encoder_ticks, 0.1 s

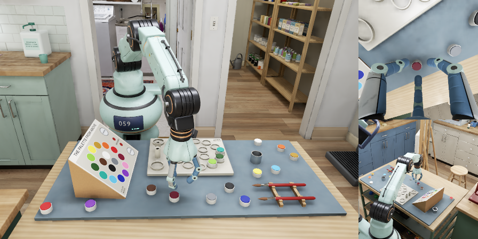R joints -19 52 57 -3 64 -9, 609 219 76, 0 0 -100, 87 49 0, 44, tips 0 -30 146, 26 15 147, -25 15 147. Torso joints 285. Base. Camera 1221 167 591, -89 7 -45, 6 100 3
1827,2640,2695,2016,2778,1947,44,0,-30,146,26,15,147,-25,15,147,285,0,0,2048

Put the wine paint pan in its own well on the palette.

1844,2670,2658,2016,2780,1929,43,0,-30,146,26,15,147,-25,14,147,285,0,0,2048
